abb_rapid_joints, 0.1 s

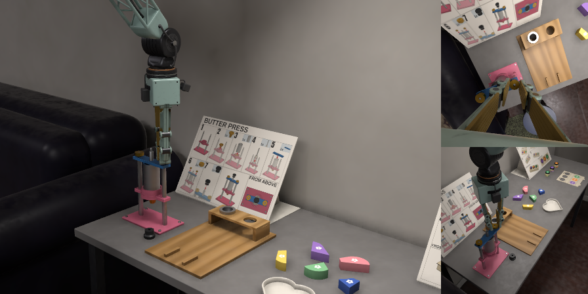R joints -3 46 91 0 43 -146, 879 39 1021, 0 0 -100, -51 -86 0, 28. Torso joints 223. Camera -228 -1145 1539, 72 62 -29, 66 -75 1
MoveAbsJ [-2.7,45.7,91.3,-0.3,43.0,-146.5], vmax, fine, tool0;
g_MoveTo 28.5;
Set_torso [223.4];

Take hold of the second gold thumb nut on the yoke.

MoveAbsJ [-2.7,45.7,91.3,-0.3,43.0,-146.6], vmax, fine, tool0;
g_MoveTo 0.2;
